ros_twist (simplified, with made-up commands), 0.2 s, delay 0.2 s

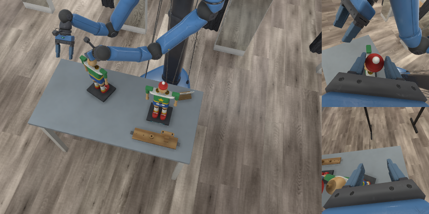R 590 -422 401, 68 24 -69, 33 -94 -1, 66. L 506 -286 433, -27 -67 -70, -93 36 1, 53. Base. Camera 1176 459 1637, -42 -17 -89, -47 88 5

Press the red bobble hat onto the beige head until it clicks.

right_twist: {linear: {x: 0.000, y: 0.000, z: 0.000}, angular: {x: 0.00, y: 0.00, z: 0.00}}
right_gripper: {position: 0.066}
left_twist: {linear: {x: 0.002, y: -0.003, z: -0.038}, angular: {x: 0.00, y: 0.00, z: 0.00}}
left_gripper: {position: 0.044}
cmd_vel: {linear: {x: 0.000, y: 0.000}, angular: {z: 0.00}}
